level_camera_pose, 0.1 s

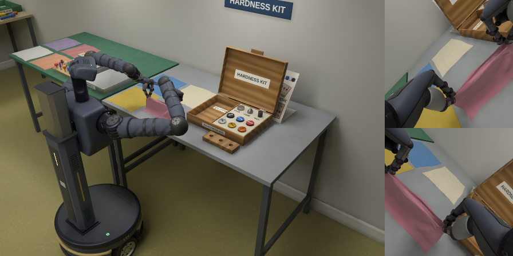R -117 1027 1815, 0 100 1, 49 -1 87, 0, tips 14 34 125, 19 50 125, 7 49 126, -10 43 56, -22 42 51. L -277 1027 1948, 1 100 0, -80 1 -60, 0, tips 15 -36 125, 23 -47 125, 7 -49 126, -10 -43 56, -22 -42 51. Base. Camera 1123, -1 55 84, 100 1 0
R471757704500600501549499587000t500500500i500500500m500500500r500500500l500500500 L431757737501600500420501440000t500500500i500500500m500500500r500500500l500500500 B500500500

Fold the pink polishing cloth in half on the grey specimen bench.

R469753701500600500549500587000t504529488i500486494m498487493 L429753735500600500420500440000t503471487i496512494m497514492
